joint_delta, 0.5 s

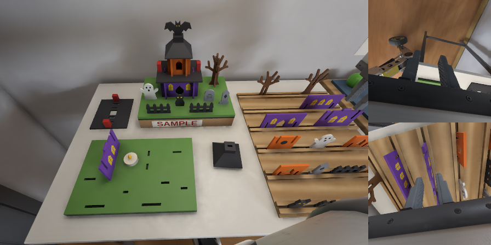R joints 82 100 -82 93 -89 89 -82, 303 -574 120, 0 0 -100, -97 26 0, 24. L joints 118 89 -108 118 95 -99 -76, 331 401 167, 0 0 -100, 97 -26 0, 34. Torso joints 349. Base. Head -17 50. Camera 114 -22 438, 61 -19 -77, -29 -96 0

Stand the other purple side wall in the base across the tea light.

R460494454498502415502500
